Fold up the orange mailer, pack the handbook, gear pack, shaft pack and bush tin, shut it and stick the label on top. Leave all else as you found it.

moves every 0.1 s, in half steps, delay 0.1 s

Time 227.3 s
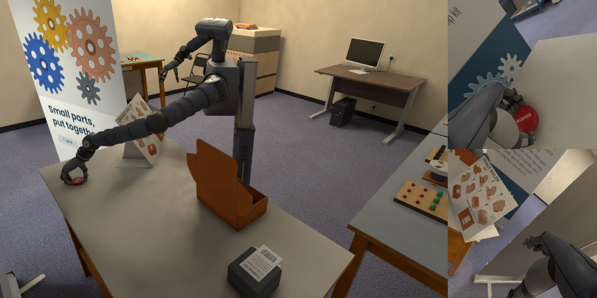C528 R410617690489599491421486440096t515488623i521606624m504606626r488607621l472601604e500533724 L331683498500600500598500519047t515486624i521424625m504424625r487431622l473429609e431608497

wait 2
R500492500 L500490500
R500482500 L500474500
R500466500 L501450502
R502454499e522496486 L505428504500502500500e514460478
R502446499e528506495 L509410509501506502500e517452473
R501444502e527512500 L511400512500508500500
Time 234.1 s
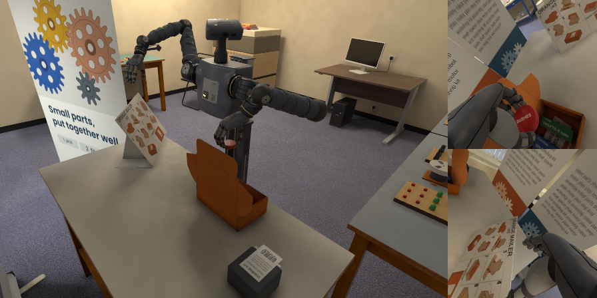C528 R382595612497599486478486404096t515488623i521606624m504606626r488607621l472601604e436535701 L506619474500600500600500507047t515486624i521424625m504424625r487431622l473429609e594595508

L539586462499512498500
L530590459499508498500e505502506
L524594458500506500500e499502498
L521594460500506500500e492502489
L514590465e487500482
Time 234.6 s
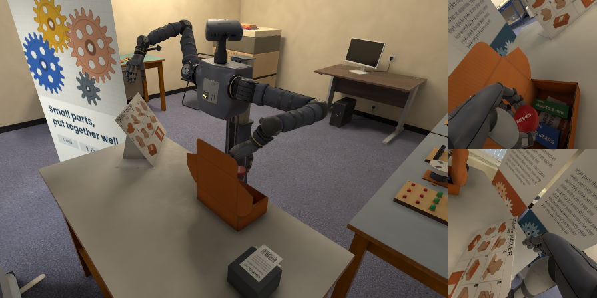C528 R381595612497599486478486404096t515488623i521606624m504606626r488607621l472601604e437536701 L515643463500600501600500498047t515486624i521424625m504424625r487431622l473429609e597596513

L510590473499502498500
L504586482
L500582490
L496568495498500501500
L496556498
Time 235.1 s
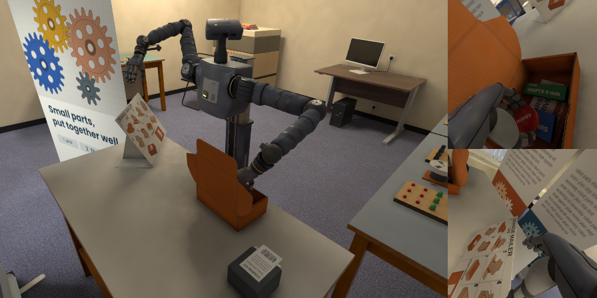C528 R381595612497599486478486404096t515488623i521606624m504606626r488607621l472601604e436535701 L517667458501600501600499496047t515486624i521424625m504424625r487431622l473429609e594595507

L497540500
L500526500
L501516502
L500510500
L500504500
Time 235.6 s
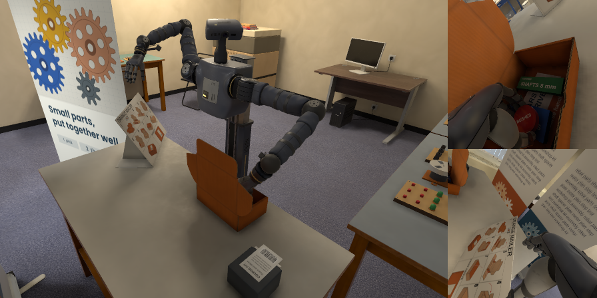C528 R381595612497599486478486404096t515488623i521606624m504606626r488607621l472601604e436535701 L516676458500600500600500496047t515486624i521424625m504424625r487431622l473429609e591594504

hold
hold
Lt501484498i500510498m500504499
Lt500495500i500503500m500501500
Lt500501500i500499500m500499500r500499500l500499500
Lt500502500i500498500m500498500r500497500l500497500
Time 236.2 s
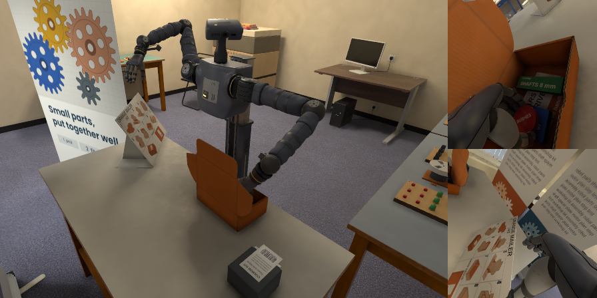C528 R381595612497599486478486404096t515488623i521606624m504606626r488607621l472601604e436535701 L516676458500600500600500496048t515487624i521424625m504424625r487431622l473429609e591594504

Lt500503500i500497500m500497500r500496500l500496500
Lt500504500i500496500m500496500r500495500l500495500
Lt500510500i500488500m500488500r500486501l500482499
Lt500508500r500486501
Lt500505500r500486500
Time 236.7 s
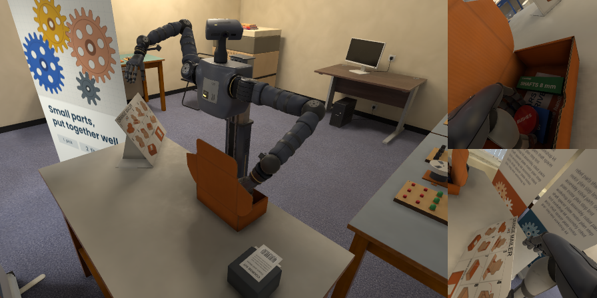C528 R381595612497599486478486404096t515488623i521606624m504606626r488607621l472601604e436535701 L516676458500600500600500496060t515492624i521417626m504418626r487424622l472420610e591594504

Lr500492499l500497499
Lt500499500
hold
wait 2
L500498500
L500488500
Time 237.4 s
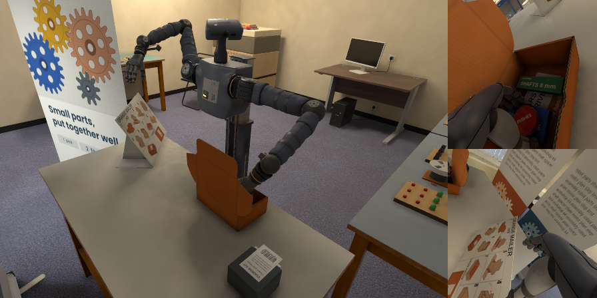C528 R381595612497599486478486404096t515488623i521606624m504606626r488607621l472601604e436535701 L516676458500600500600500496072t515497624i521410625m504410625r487409622l472408608e591594504

L500472500
L498450501
L498430504e514510519
L496418508
L492410516502498499500
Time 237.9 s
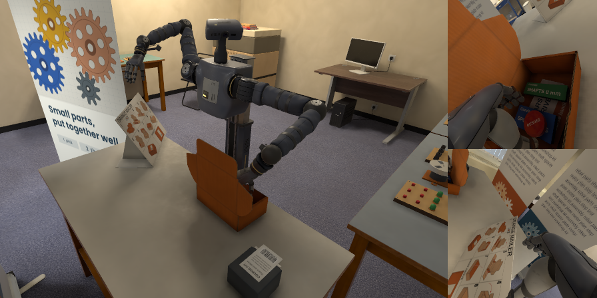C528 R381595612497599486478486404096t515488623i521606624m504606626r488607621l472601604e436535701 L516663458500600500600500496072t515497624i521410625m504410625r487409622l472408608e593595507

L485408528500494497500
L481408538499492496500
L477408546501492494500
L475408548502492496500e502502503
L469410547502490496500e494504492
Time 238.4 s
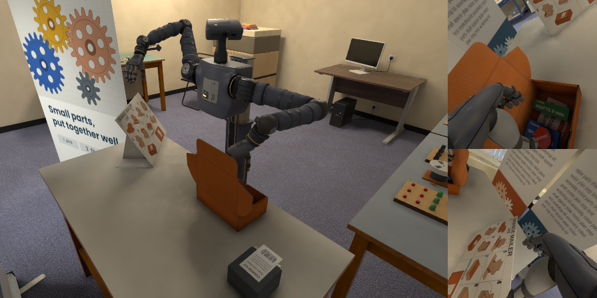C528 R382595612497599486478486404096t515488623i521606624m504606626r488607621l472601604e436535701 L512639467503600500600497502072t515497624i521410625m504410625r487409622l472408608e597595512

L462414547501488494500
L448424545503488493500
L434434545503486493500
L423440543503484493500
L416444544503482493500
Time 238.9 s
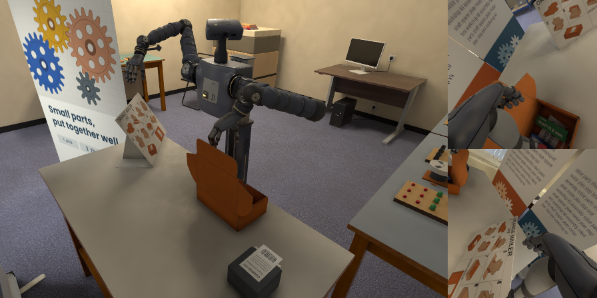C528 R382595612497599486478486404096t515488623i521606624m504606626r488607621l472601604e436535701 L498618480508600501599491514072t515497624i521410625m504410625r487409622l472408608e592593505

L414448542503480490500
L414450542503482490500
L412452539503482493500
L410458535503480493500e393448447
L404472527504480492500e391444458
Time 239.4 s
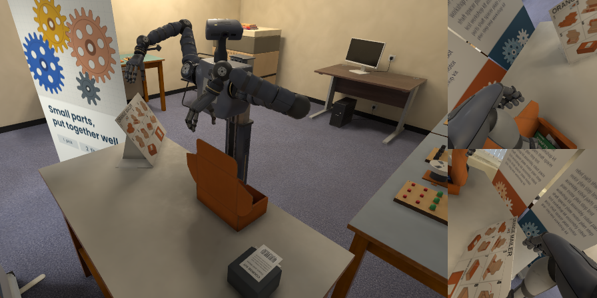C528 R381595612497599486478486404096t515488623i521606624m504606626r488607621l472601604e436535701 L478605490515599505594484529072t515497624i521410625m504410625r487409622l472408608e568583485

L398484519504482492500
L393492513504482492500
L391498509504480495500
L391500507504480495500
L393500506504482492500
